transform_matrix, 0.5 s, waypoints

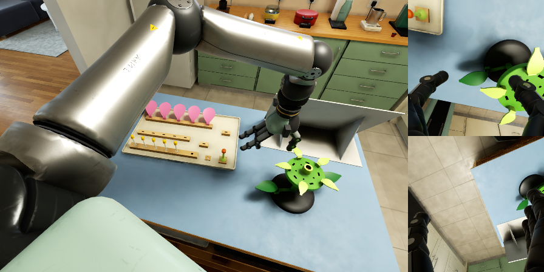R 464 -378 481, 0 0 -100, 0 100 0, 126, tips 0 -75 145, 23 74 147, 0 74 147, -23 74 147. L 592 85 206, 0 0 -100, 48 -88 0, 82, tips 0 55 145, 23 -102 129, 0 -45 147, -23 -99 132. Base. Head 34 48. Camera 122 42 716, 56 37 -74, 55 -83 0
right matrix: -1.000 0.000 -0.002 0.464 0.000 1.000 0.003 -0.378 0.002 0.003 -1.000 0.481; gripper: 0.126; thumb: 0.000 -0.075 0.145; index: 0.023 0.074 0.147; middle: 0.000 0.074 0.147; ring: -0.023 0.074 0.147
left matrix: 0.877 0.481 -0.005 0.592 0.481 -0.877 0.001 0.085 -0.003 -0.003 -1.000 0.206; gripper: 0.082; thumb: 0.000 0.055 0.145; index: 0.023 -0.102 0.129; middle: 0.000 -0.045 0.147; ring: -0.023 -0.099 0.132
base: 0.000 0.000 0.000
head: 0.585 0.833

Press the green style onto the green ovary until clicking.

right matrix: -1.000 0.000 -0.001 0.463 0.000 1.000 0.001 -0.377 0.001 0.001 -1.000 0.481
left matrix: 0.830 0.557 -0.008 0.589 0.557 -0.830 0.005 0.167 -0.004 -0.008 -1.000 0.185; gripper: 0.046; thumb: 0.000 0.039 0.145; index: 0.023 -0.103 0.129; middle: 0.000 -0.024 0.147; ring: -0.023 -0.103 0.129
head: 0.587 0.833
